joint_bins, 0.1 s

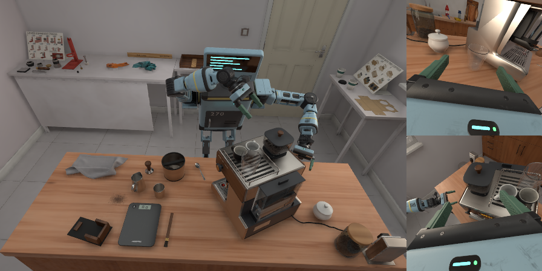R joints 151 17 -85 75 -71 60 15, 542 54 486, 52 64 -57, 79 -61 3, 110. L joints 90 88 -91 110 -122 -14 22, 544 394 99, 86 -49 -14, -49 -87 0, 110. Torso joints 444. Base. Camera 1381 -248 1075, -75 6 -66, 5 100 3

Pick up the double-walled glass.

128 128 128 128 128 128 128 255 128 128 128 128 128 128 128 255 128 124 135 124
